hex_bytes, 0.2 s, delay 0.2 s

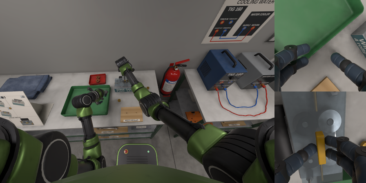R -104 701 572, 1 99 -12, 7 -12 -99, 11, tips 0 -14 145, 12 15 147, -12 14 147. L -261 670 373, -7 94 34, 65 -22 73, 33, tips 0 25 145, 12 -24 146, -12 -26 146. Base. Head 0 57. Camera 1661, 0 84 54, 100 0 0

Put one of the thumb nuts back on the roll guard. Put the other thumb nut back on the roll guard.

8358026F08C47A7908BCE8007E680080080D7FF80081480071995495591B6F87DEBD5800800800800800800800800800800800800800800
